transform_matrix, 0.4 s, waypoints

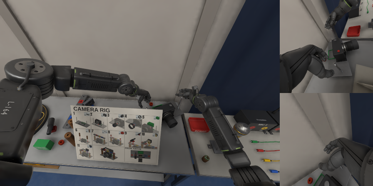R 663 -179 976, 44 76 -49, 79 -58 -19, 39, tips 13 13 104, 20 66 105, 6 65 105, -8 34 55, -18 33 50. L 552 27 975, -15 -13 -98, -79 62 3, 39, tips 13 -13 104, 18 -65 105, 3 -65 105, -11 -66 102, -23 -68 92. Base. Camera 136 9 1466, 71 8 -70, 11 -99 0
right matrix: 0.428 0.790 0.438 0.663 0.300 -0.581 0.756 -0.179 0.852 -0.193 -0.486 0.976; gripper: 0.039; thumb: 0.013 0.013 0.104; index: 0.020 0.066 0.105; middle: 0.006 0.065 0.105; ring: -0.008 0.034 0.055; little: -0.018 0.033 0.050
left matrix: -0.599 -0.787 -0.146 0.552 -0.776 0.616 -0.134 0.027 0.195 0.033 -0.980 0.975; gripper: 0.039; thumb: 0.013 -0.013 0.104; index: 0.018 -0.065 0.105; middle: 0.003 -0.065 0.105; ring: -0.011 -0.066 0.102; little: -0.023 -0.068 0.092
base: 0.000 0.000 0.000

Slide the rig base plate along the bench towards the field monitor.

right matrix: 0.301 0.801 0.517 0.674 0.457 -0.597 0.660 -0.195 0.837 0.038 -0.546 0.948; gripper: 0.040; index: 0.020 0.065 0.105; little: -0.018 0.033 0.049
left matrix: -0.764 -0.638 -0.096 0.551 -0.631 0.770 -0.093 0.025 0.134 -0.011 -0.991 0.976; ring: -0.011 -0.067 0.102
